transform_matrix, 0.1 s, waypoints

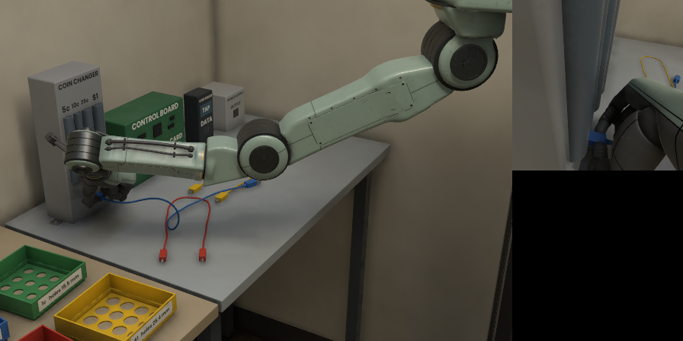R 816 90 38, 44 -16 -88, -34 -94 0, 2, tips 18 41 128, 24 70 133, 8 55 76, -14 52 67. Camera 46 1352 782, 27 -86 -42, -95 -30 0
matrix: 0.831 -0.337 0.442 0.816 -0.298 -0.941 -0.157 0.090 0.469 -0.001 -0.883 0.038; gripper: 0.002; thumb: 0.018 0.041 0.128; index: 0.024 0.070 0.133; middle: 0.008 0.055 0.076; ring: -0.014 0.052 0.067

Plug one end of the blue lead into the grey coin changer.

matrix: 0.834 -0.336 0.438 0.825 -0.296 -0.942 -0.158 0.089 0.466 0.002 -0.885 0.038; gripper: 0.000; thumb: 0.025 0.062 0.117; index: 0.030 0.046 0.116; ring: -0.014 0.052 0.068
